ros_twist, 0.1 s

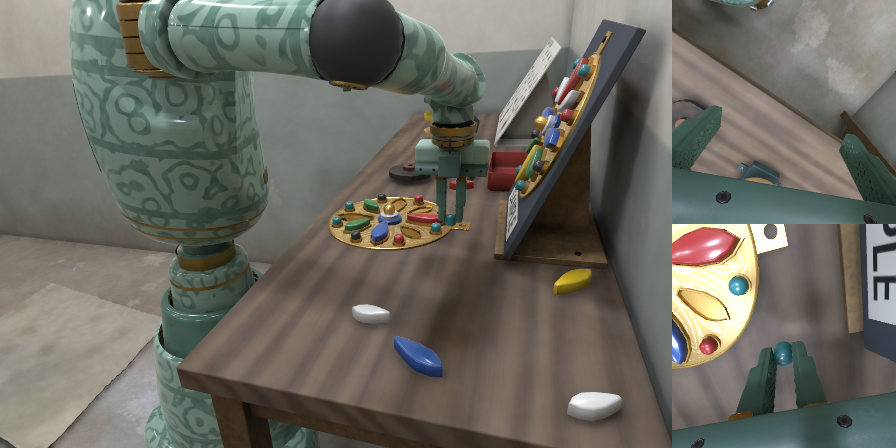R 482 -219 71, -1 -1 -100, 93 -38 0, 16. L 353 359 221, 1 0 -100, 0 100 0, 110. Base. Camera 281 -929 388, 1 91 -41, 100 -5 -8

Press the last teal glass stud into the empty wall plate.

right_twist: {linear: {x: 0.042, y: 0.267, z: -0.003}, angular: {x: 0.00, y: 0.00, z: 0.00}}
right_gripper: {position: 0.008}
left_twist: {linear: {x: 0.000, y: 0.000, z: 0.000}, angular: {x: 0.00, y: 0.00, z: 0.00}}
left_gripper: {position: 0.110}
cmd_vel: {linear: {x: 0.000, y: 0.000}, angular: {z: 0.00}}
